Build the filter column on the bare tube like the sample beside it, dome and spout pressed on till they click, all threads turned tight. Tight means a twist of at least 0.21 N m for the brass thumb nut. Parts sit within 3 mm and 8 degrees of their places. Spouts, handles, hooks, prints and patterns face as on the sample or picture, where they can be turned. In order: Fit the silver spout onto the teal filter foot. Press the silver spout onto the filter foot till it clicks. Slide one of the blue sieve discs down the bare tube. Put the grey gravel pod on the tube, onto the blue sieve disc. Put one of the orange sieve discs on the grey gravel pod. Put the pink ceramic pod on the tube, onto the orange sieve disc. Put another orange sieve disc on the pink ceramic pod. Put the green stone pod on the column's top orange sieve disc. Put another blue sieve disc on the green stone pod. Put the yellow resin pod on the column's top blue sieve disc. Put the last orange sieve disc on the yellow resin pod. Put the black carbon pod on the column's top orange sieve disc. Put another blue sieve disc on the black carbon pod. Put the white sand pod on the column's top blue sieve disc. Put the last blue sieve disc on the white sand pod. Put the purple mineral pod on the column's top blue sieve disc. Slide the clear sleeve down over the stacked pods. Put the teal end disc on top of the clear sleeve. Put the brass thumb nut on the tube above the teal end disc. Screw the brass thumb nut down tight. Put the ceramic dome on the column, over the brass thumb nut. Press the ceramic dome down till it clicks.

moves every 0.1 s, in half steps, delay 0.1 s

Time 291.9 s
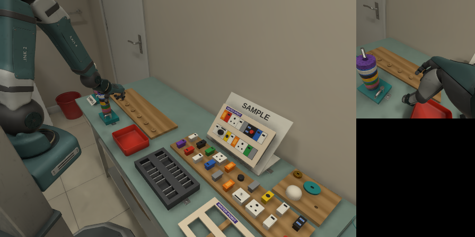C534 R417631482475592529576500565046t515505624i515588625m506544574e396504409

B489499585
B490499583
B490499580
B491499576
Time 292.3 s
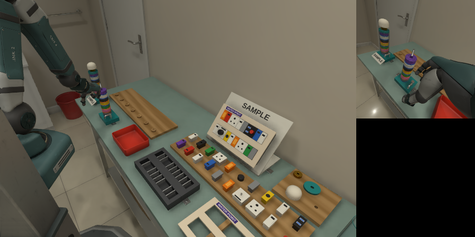C534 R383631483468592521555500583046t515505624i515588625m506544574e381504407

B492499571
B493499565
B493499557
B494500549
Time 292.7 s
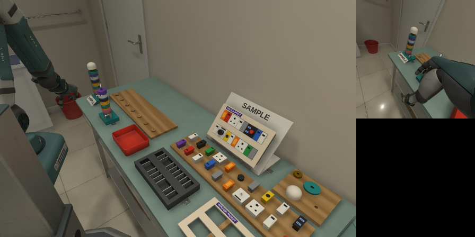C534 R359631478464592514538500593046t515505624i515588625m506544574e372504404

B495500542
B496500533
B497500524
R502500501 B498500514
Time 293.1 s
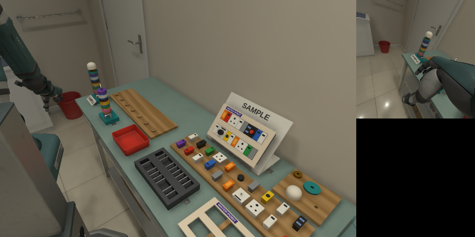C534 R347631474463592511528500596046t515505624i515588625m506544574e369504402

B498500506
B493500499
B483500495
B471500491
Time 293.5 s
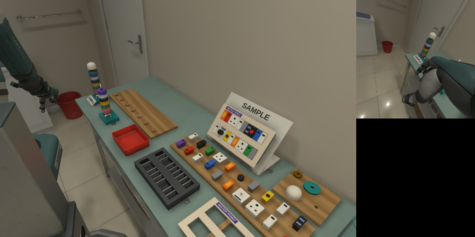C534 R344631472463592509525500597046t515505624i515588625m506544574e368504400

B461500487
B452501484
B444501482
B437501482
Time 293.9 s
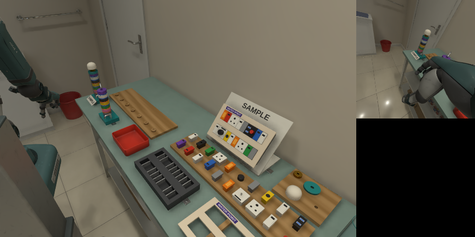C534 R352631458463592511528500596046t515505624i515588625m506544574e374504386

B433501482
B430501481
B430501481
B431501481
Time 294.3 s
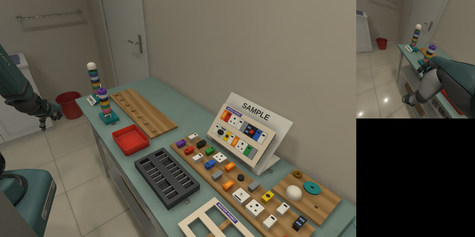C534 R365631433464592513533500594046t515505624i515588625m506544574e382504360

R503500499 B434501481
R502500501 B439501483
B446501484
B455501487
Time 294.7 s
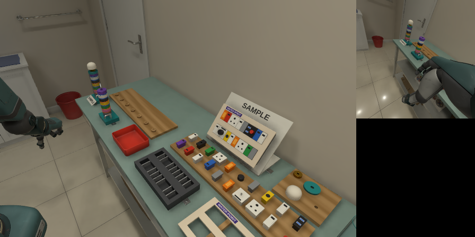C534 R376631407465592515538500592046t515505624i515588625m506544574e390504333

B464501490
B474500494
B485500498
hold
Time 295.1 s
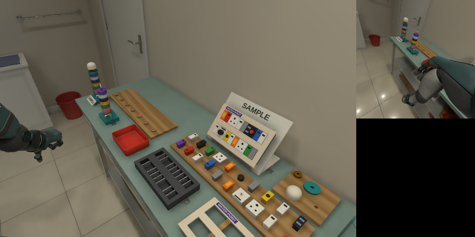C534 R383630392465592516541500591046t515505624i515588625m506544574e394504318

R499502504
hold
hold
hold
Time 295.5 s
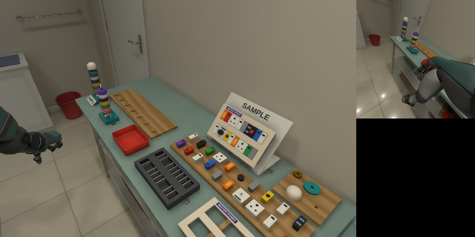C534 R383631391465592516541500591046t515505624i515588625m506544574e394504316

B501500498
B503500492
B507500482
B511500472
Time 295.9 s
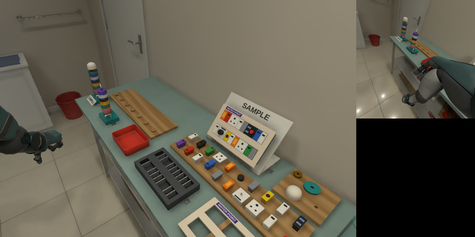C534 R384631391465592516542500591046t515505624i515588625m506544574e394504317

B515499462
R502500501 B519499452
R502500501 B522499445
B525499438
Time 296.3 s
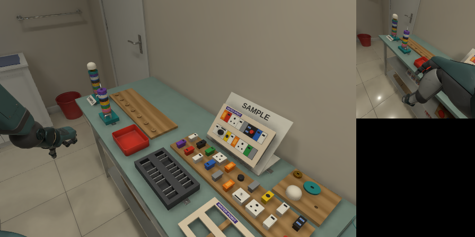C534 R396631398467592520551500586046t515505624i515588625m506544574e399504323

R502502501 B528498431
B531498424
B532498421
R502500501 B533498419
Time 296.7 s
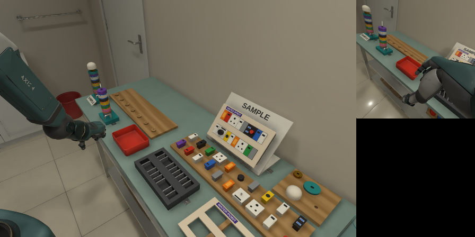C534 R421631407472592526567500574046t515505624i515588625m506544574e409504333

B533497416
B534497415
B534497416
B533497420
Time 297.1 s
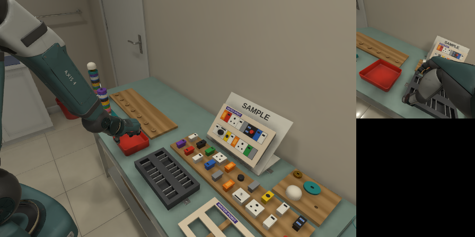C534 R454631411479592532583500556046t515505624i515588625m506544574e424504342

B532497421
B530498427
B528498432
B525498438
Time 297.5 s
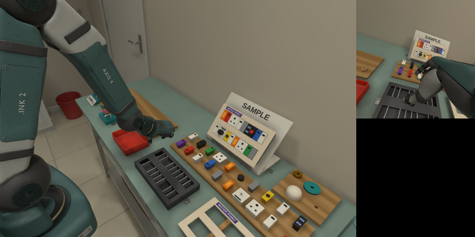C534 R484631408486592536594500535046t515505624i515588625m506544574e440504347

B522498445
B518499454
B515499463
R498498499 B511499472
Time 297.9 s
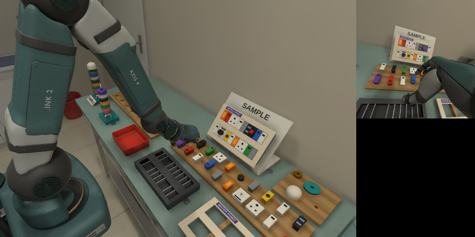C534 R506631402492592537598500520046t515505624i515588625m506544574e451504349

B507499481
B503499491
R497500501
hold
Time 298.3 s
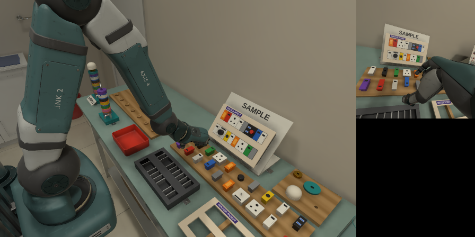C534 R513631399495592538599500514046t515505624i515588625m506544574e455504349

hold
hold
hold
R515498489500506500500 B500500500
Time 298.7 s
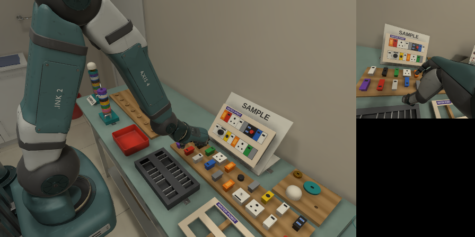C534 R512631399494592538599500514046t515505624i515588625m506544574e456504349

R535498475500512500500
R563498457500518500500
R584498442500524500500
R594496433500526500500
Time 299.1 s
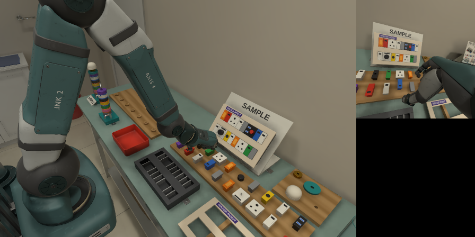C534 R521630393498592539600500505046t515505624i515588625m506544574e458505348

R597496429500526500500
R598496428499524497500
R598498426499524497500
R598496426500522500500
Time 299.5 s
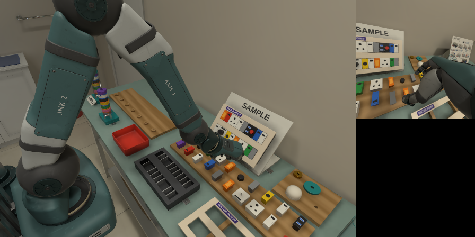C534 R541630379505592538599500487046t515505624i515588625m506544574e465507344

R598496428500522500500
R598494428498520499500
R598494428499518497500
R598494428499518497500
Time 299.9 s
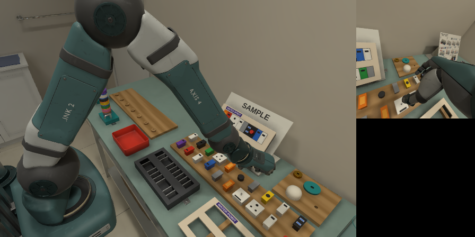C534 R563629363511592537596500471046t515505624i515588625m506544574e475512339

R597494429500516500500
R597494429500516500500
R595496429501514498500
R595496429499514497500
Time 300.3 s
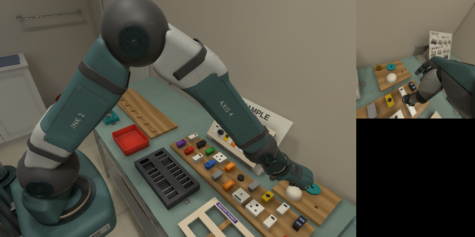C534 R581628351514592536592501462046t515505624i515588625m506544574e482517336

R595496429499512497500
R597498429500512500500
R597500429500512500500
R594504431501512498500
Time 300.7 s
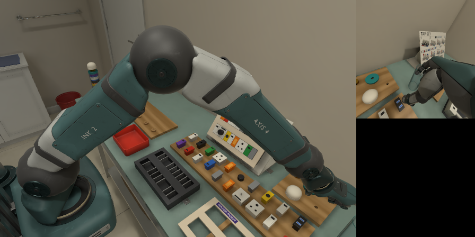C534 R603627335517592534588501453046t515505624i515588625m506544574e495529329

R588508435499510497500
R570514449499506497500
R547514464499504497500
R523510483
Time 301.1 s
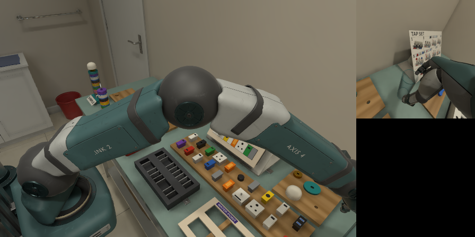C534 R617629325519592533586500448046t515505624i515588625m506544574e502539326

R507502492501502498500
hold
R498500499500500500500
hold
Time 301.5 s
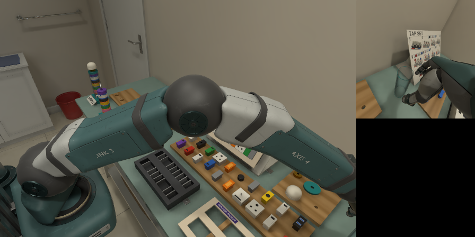C534 R619630324520592533585500448046t515505624i515588625m506544574e504542325

R502500501
R514502503
R530506507
R552508511500498500500
R563508515
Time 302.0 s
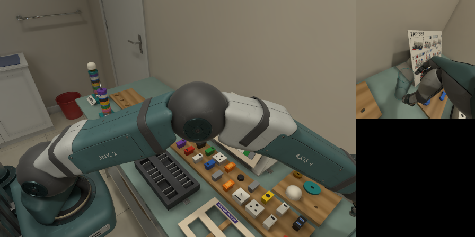C534 R623631324520592533585500448046t515505624i515588625m506544574e505545325

R549516512500498500500
R525524507i500499500
R507526503t500505500i500495500
R502524501t500503500i500498500
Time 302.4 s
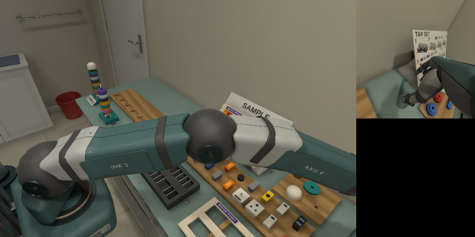C534 R631634326519592533586501449045t515505624i515587625m506544574e511559326

R500516500t500504500i500496500
R500506500t500499500i500501500
Rt500499500
Rt500504500i500495500
Ri500495500
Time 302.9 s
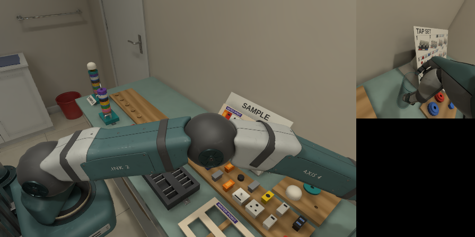C534 R632637326520592533586500449041t515508624i515585625m506544574e511561326

Ri500495500
Rt500499500i500499500
Rt500503500i500496500
Rt501508500i501492500m500500497
Rt501510499i501491499
Rt501510499i501490499m500500497
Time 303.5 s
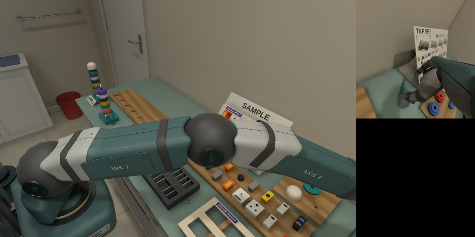C534 R632637326520592533586500449035t515512625i515580626m506544572e511561326

Rm500500497
Rm500500497
Rm500500497
R500498500
R500492500m500500497
R499484502
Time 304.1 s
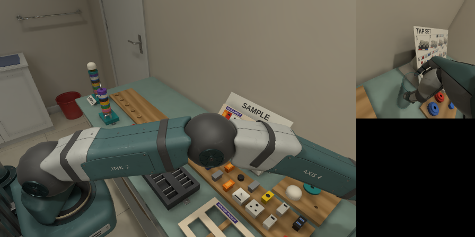C534 R632637326520592533586500449035t515512624i515580625m506544567e511561326

R493474506
R485466511500498500500m500501497
R473456520500496500500
R463450531500496500500
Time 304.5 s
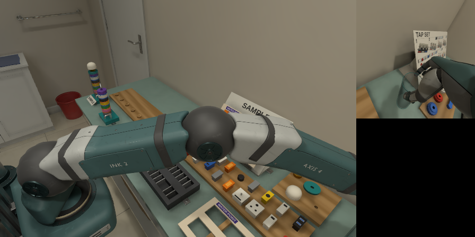C534 R630633328520592534586500449035t515512624i515580625m506544565e510556326

R447448544500494500500
R434450556500492500500
R422454565499490502500
R418460570499488502500
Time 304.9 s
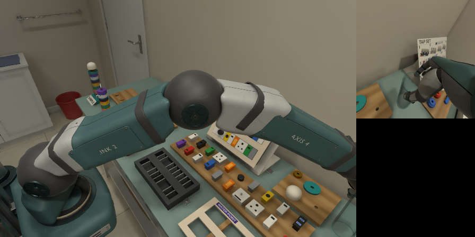C534 R620622336519592534588499453035t515512624i515580625m506545563e502540330

R415466573499488502500
R413468574499488502500
R413470572499488502500
R413470574500486500500
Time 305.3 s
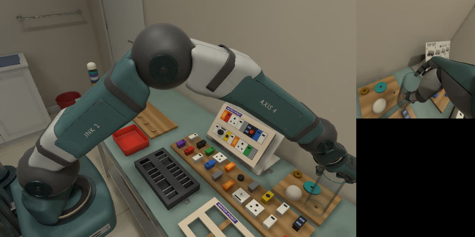C534 R603615350516592535592500460035t515512624i515580625m506545563e490524335

R412474576499486502500
R412474576499484502500
R412476576499484502500
R412476576499484502500
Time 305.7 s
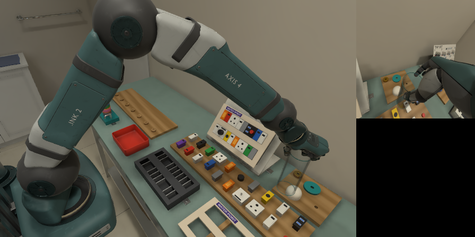C534 R585609365512592537595499470035t515512624i515580625m506545563e477513339

R411476578499482502500
R411476578500482500500
R409478577500482500500
R410478575501480503500
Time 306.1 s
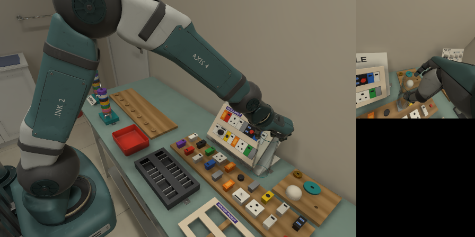C534 R567605380508592538598499482035t515512624i515580625m506545563e465507341

R410480575499480502500
R410480575499478502500
R409480577500478500500
R407478576500476500500
